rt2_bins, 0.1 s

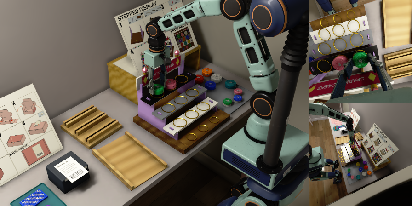R 506 89 194, 0 0 -100, -1 100 0, 54. Base. Camera -510 1113 1206, 56 -56 -61, -71 -70 -1

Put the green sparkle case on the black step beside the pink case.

0 128 128 126 128 128 128 163 128 128 128
